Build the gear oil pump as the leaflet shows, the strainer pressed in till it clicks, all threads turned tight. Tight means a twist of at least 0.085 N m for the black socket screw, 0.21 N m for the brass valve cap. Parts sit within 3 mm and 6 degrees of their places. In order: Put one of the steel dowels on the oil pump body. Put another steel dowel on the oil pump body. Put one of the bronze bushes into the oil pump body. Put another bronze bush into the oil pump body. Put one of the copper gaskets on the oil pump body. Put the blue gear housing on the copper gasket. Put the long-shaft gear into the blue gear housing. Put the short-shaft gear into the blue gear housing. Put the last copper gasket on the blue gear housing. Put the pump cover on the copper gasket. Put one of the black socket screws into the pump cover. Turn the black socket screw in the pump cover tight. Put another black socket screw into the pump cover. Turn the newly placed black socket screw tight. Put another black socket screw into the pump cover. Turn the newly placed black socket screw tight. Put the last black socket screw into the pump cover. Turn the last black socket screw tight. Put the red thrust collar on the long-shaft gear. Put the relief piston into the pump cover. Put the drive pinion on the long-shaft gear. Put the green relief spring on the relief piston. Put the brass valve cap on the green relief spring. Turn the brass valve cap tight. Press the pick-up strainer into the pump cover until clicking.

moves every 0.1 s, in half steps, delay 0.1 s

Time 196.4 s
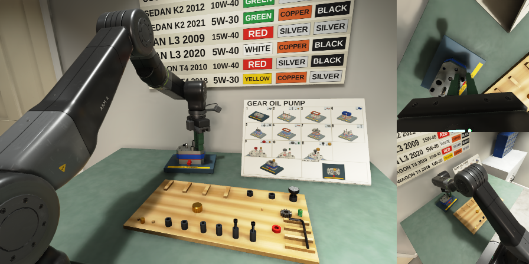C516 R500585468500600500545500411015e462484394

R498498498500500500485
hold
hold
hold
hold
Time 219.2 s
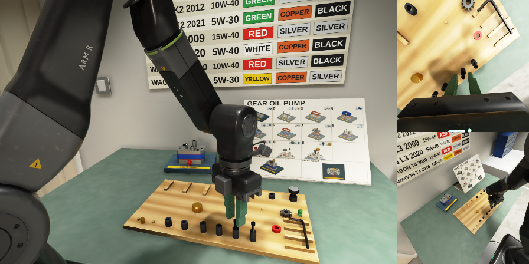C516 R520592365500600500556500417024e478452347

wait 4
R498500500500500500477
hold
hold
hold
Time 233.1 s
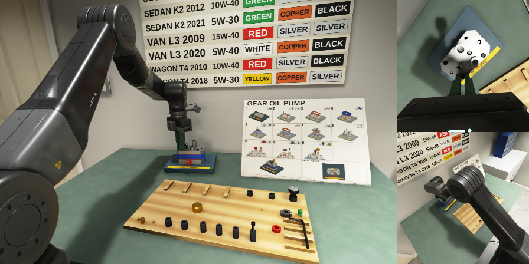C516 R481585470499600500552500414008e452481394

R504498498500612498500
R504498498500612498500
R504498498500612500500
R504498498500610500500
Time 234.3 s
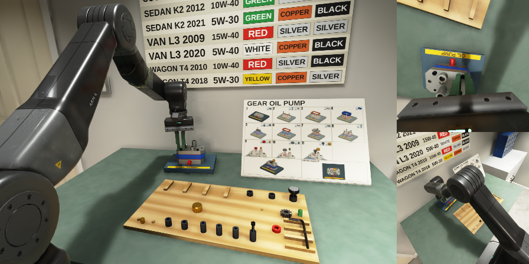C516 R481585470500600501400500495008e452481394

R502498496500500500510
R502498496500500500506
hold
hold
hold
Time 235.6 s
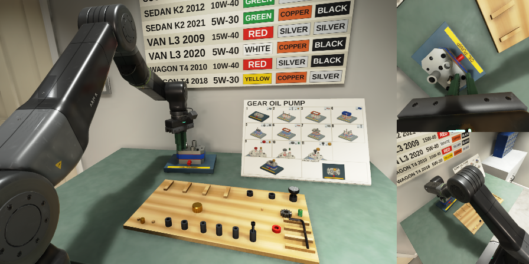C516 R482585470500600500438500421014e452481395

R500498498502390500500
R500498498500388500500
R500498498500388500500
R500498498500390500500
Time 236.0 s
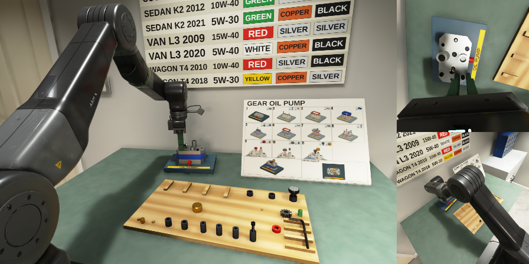C516 R482585470500600500517500401014e452481394

R500498498500390500500
R498498498500388500500
R498498498502388500500
R500498498502388500500
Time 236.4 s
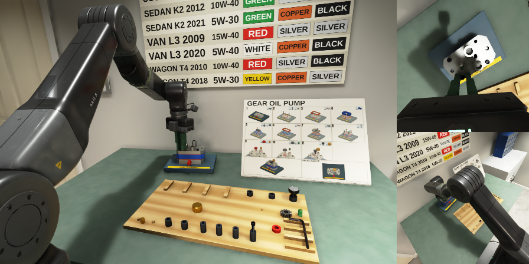C516 R482585470500600500584500446014e452481395

R500498498500390500500
R500498498500390498500
R500498498500388500500
R500498498500388500500
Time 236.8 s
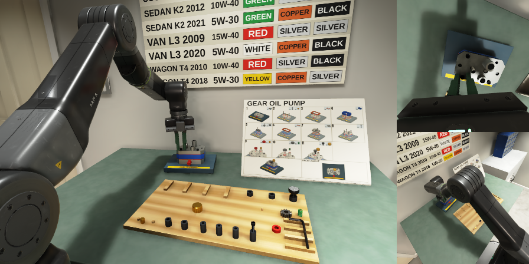C516 R482585470500600500597500526014e452481394

R500500498502390500500
R498498498502390500500
R500498498500388500500
R500498498500388500500
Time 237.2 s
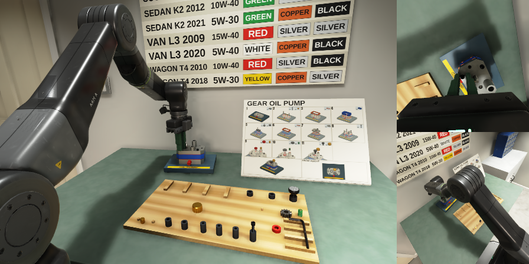C516 R482585470500600500546500589014e452481394

R500498498500390500500
R500498498502414500500
R498498498502458500500
hold
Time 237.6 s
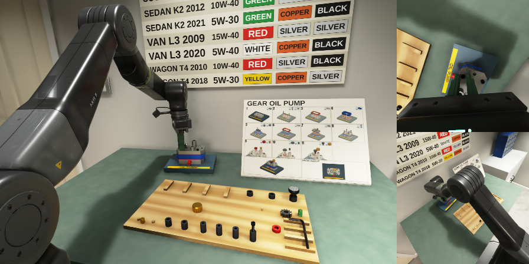C516 R482585470500600500471500596014e452481394

hold
R500498498500500500500
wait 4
R500498496
hold
hold
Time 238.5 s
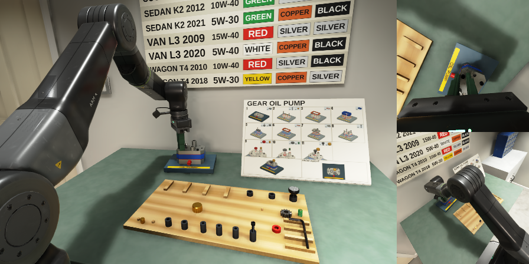C516 R482585470499600500467500594014e452481394

hold
R500498498500500500486
hold
hold
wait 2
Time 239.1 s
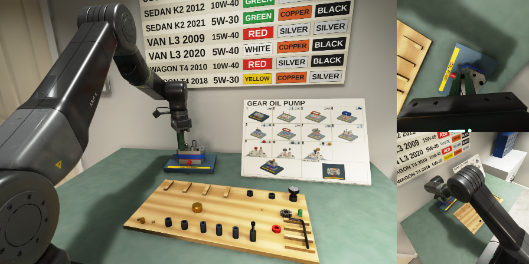C516 R482585470499600501467499594009e452481394

hold
R500500496500524500500
R500500496498570500500
R500500496498600500500
R500500496498610500500
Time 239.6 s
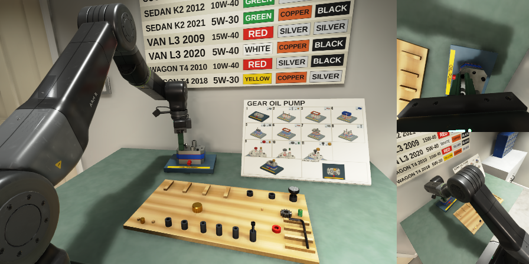C516 R482585470499600500500500600009e452481394

R500500496500612500500
R500500498500612500500
R500500498498610500500
R500500498498610500500
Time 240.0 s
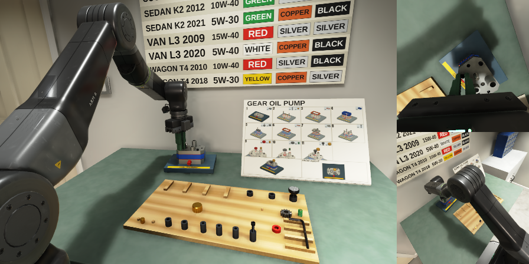C516 R482585470500600500574500567009e452481394

R502500498500612500500
R502500498500612500500
R502500498500612500500
R502500498500612500500
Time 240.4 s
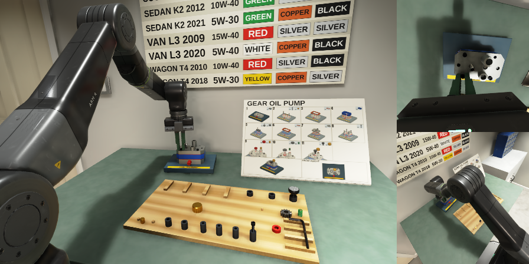C516 R481585470499600500600501491009e452481394

R502500498500610500500
R504500498500610500500
R504500498500612498500
R504500498500612498500
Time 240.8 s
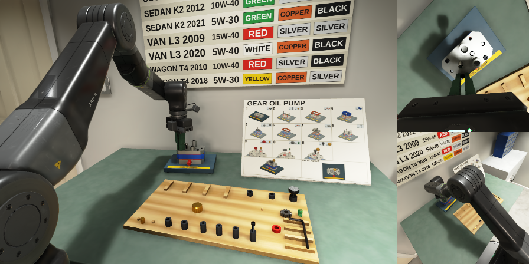C516 R481585470499600500560501420009e452481394

R504500498500612500500
R504500496500612500500
R504500496498610500500
R504500496498610500500
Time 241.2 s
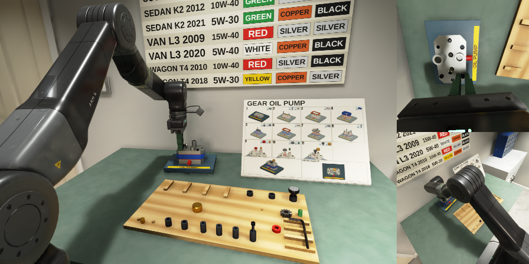C516 R481585470499600501481500402009e452481394

R504500496498612498500
R505500494500612498500
R505500494500612500500
R505500494498612500500
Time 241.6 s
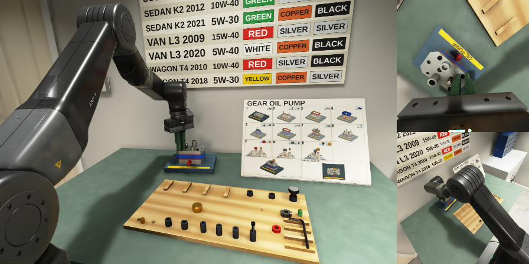C516 R481585470500600501415500448009e452481394

R505500494498586500500
R505500494498542498500
hold
hold
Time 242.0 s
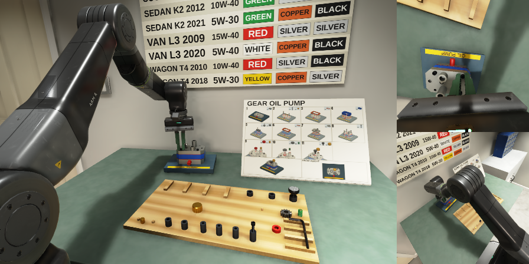C516 R481585470500600501400500496009e452481394

R503500494500498500510
R503500494500498500506
hold
hold
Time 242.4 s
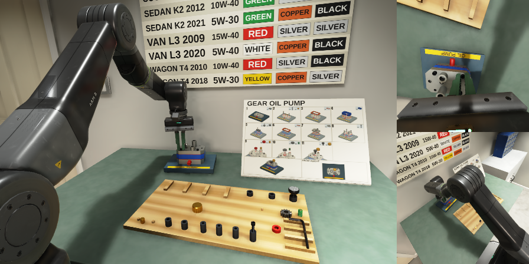C516 R481585470499600501400500496014e452481394

R500498498498492500500
R500498498500454500500
R500498498500412500500
R500498498500392500500
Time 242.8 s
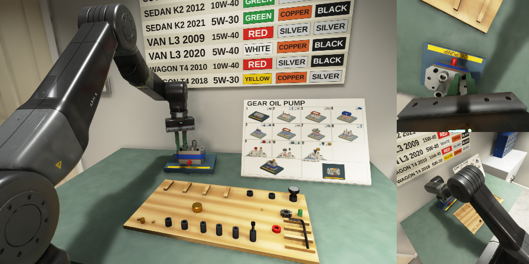C516 R482585470500600500404500472015e452481394

R498498498500388500500
R498498498502388500500
R500498498502390500500
R500498498500390500500
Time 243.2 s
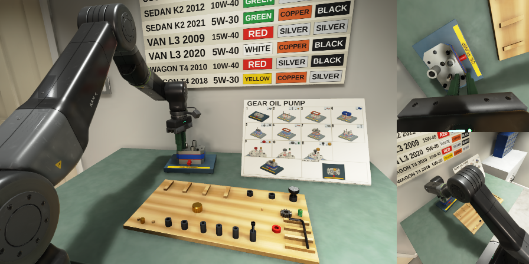C516 R482585470500600500456500410015e452481394

R500498498500388500500
R500498498500388500500
R500498498500390500500
R498498498500390500500
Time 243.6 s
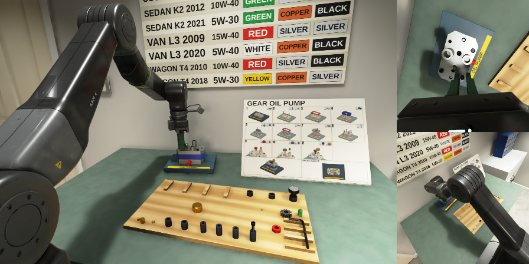C516 R482585470500600500537500407015e452481394

R498498498502388500500
R500498498502388500500
R500498498500388500500
R500498498500390500500
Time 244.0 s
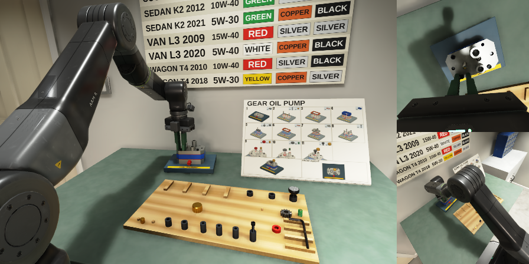C516 R482585470500600500594500465015e452481394

R500498498500390500500
R500498498500388500500
R500498498500388500500
R498498498502388500500
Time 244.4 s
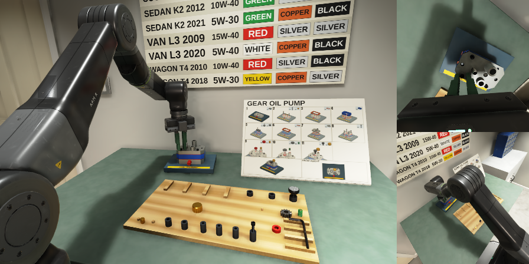C516 R482585470499600500589501546015e452481394

R500498498502390500500
R500498498502390498500
R500500498500396498500
R498498498500434500500
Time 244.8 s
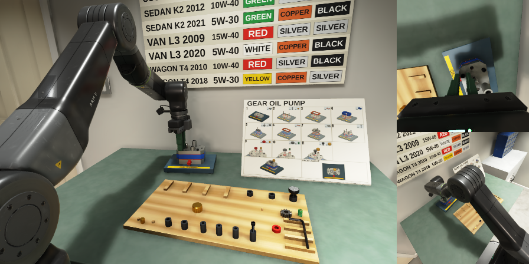C516 R482585470500600500527500596015e452481394

hold
R500498498
R500498498500500500500
hold
hold
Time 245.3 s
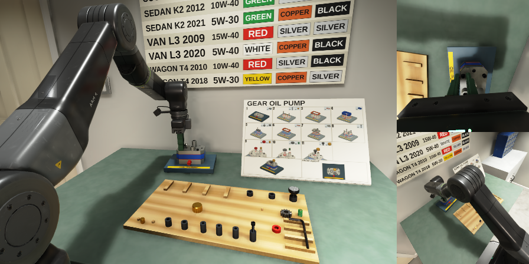C516 R482585470500600500507500600015e452481394

R500500498500500500485
hold
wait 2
R498498496500508500500
R498498496500548500500
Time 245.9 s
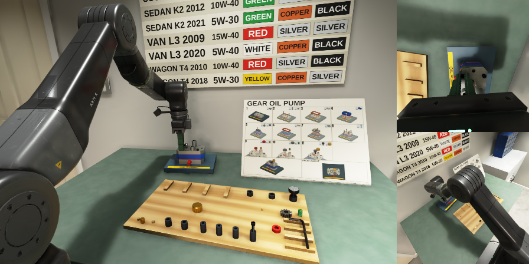C516 R482585470500600500507500600008e452481394

R498498496500588500500
R498498498500608500500
R500498498500610500500
R500498498500610500500
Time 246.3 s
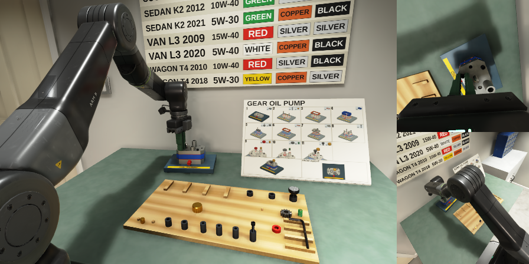C516 R482585470500600500558500581008e452481394

R500498500500612500500
R500498500500612500500
R502498500500612500500
R502498500500612500500
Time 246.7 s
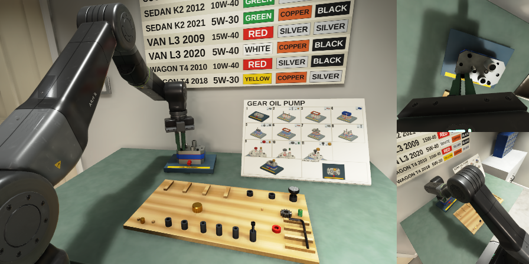C516 R481585469500600500599500512008e452481394

R502498500500610500500
R504498500500610500500
R504498500500612500500
R504498498502612498500
